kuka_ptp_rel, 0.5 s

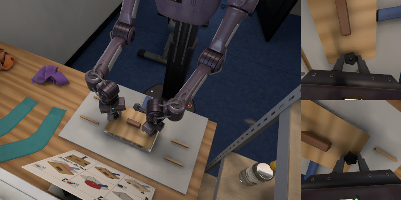R joints 34 0 -5 56 -73 -87 -137, 560 -137 76, 0 0 -100, 56 -83 0, 36. L joints 33 -5 -11 56 -56 -88 145, 560 64 77, 0 0 -100, -97 23 0, 36. Torso joints 892. Base. Camera 902 170 910, -50 -19 -84, -40 92 3

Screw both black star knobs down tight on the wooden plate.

R: PTP_REL {A1 -4.93, A2 -2.84, A3 3.47, A4 6.48, A5 15.89, A6 -4.90, A7 19.50}
R: GRIP(32.6)
L: PTP_REL {A1 5.80, A2 2.55, A3 -5.11, A4 -6.77, A5 -13.80, A6 6.73, A7 -24.40}
L: GRIP(32.3)
